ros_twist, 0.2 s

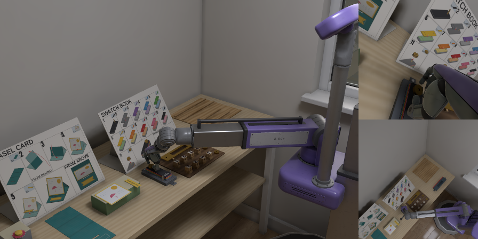R 635 453 33, 0 -1 -100, 95 -31 0, 14, tips 17 24 104, 17 72 105, 6 36 86, -8 31 78, -18 32 70. Base. Camera -493 1775 1135, 53 -72 -45, -81 -59 0

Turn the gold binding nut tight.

twist: {linear: {x: 0.000, y: 0.000, z: 0.000}, angular: {x: 0.01, y: 0.03, z: 1.88}}
gripper: {position: 0.014}
thumb: {thumb_x: 0.000, thumb_y: 0.000, thumb_z: 0.000}
index: {index_x: 0.000, index_y: 0.000, index_z: 0.000}
middle: {middle_x: 0.000, middle_y: 0.000, middle_z: 0.000}
ring: {ring_x: 0.000, ring_y: 0.000, ring_z: 0.000}
little: {little_x: 0.000, little_y: 0.000, little_z: 0.000}
cmd_vel: {linear: {x: 0.000, y: 0.000}, angular: {z: 0.00}}
